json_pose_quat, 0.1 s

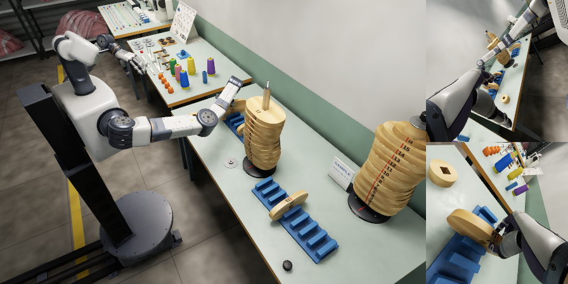R 749 -82 116, 27 -6 -96, 23 97 1, 16, tips 15 25 125, 15 69 125, 7 43 74, -10 40 66, -21 39 59. L 355 251 334, 12 -32 -94, -32 88 -34, 96, tips 15 12 123, 21 -106 124, 4 -106 125, -13 -107 122, -28 -104 102. Base. Camera -110 -998 998, 44 58 -69, 76 -65 -6
{"right": {"position": [0.749, -0.082, 0.116], "rotation": [0.141, 0.113, 0.983, -0.013], "gripper": 0.016, "thumb": [0.015, 0.025, 0.125], "index": [0.015, 0.069, 0.125], "middle": [0.007, 0.043, 0.074], "ring": [-0.010, 0.040, 0.066], "little": [-0.021, 0.039, 0.059]}, "left": {"position": [0.355, 0.251, 0.334], "rotation": [0.030, -0.172, 0.970, -0.171], "gripper": 0.096, "thumb": [0.015, 0.012, 0.123], "index": [0.021, -0.106, 0.124], "middle": [0.004, -0.106, 0.125], "ring": [-0.013, -0.107, 0.122], "little": [-0.028, -0.104, 0.102]}, "base": [0.000, 0.000, 0.000]}

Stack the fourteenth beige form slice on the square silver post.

{"right": {"position": [0.749, -0.083, 0.117], "gripper": 0.011, "thumb": [0.015, 0.030, 0.125], "index": [0.015, 0.065, 0.125], "middle": [0.006, 0.044, 0.075], "ring": [-0.010, 0.040, 0.065]}}
